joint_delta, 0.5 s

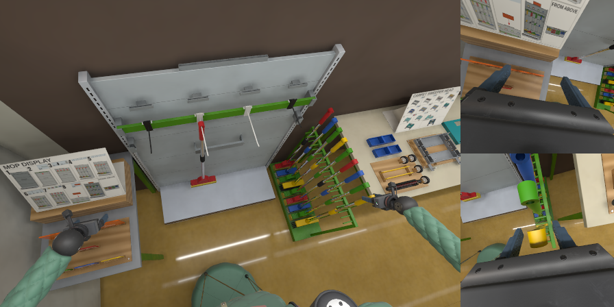R joints 67 117 -100 109 95 -33 -9, 379 -845 203, 42 -2 -91, -5 -100 0, 60. L joints 76 90 -90 128 60 -55 44, 621 503 292, 51 -2 -86, -5 -100 0, 102. Torso joints 858. Base. Camera 339 67 1355, 37 -20 -91, -28 -95 9

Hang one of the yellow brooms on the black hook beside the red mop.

R500499500498502499499441 L500500500500500500500501 B500500500
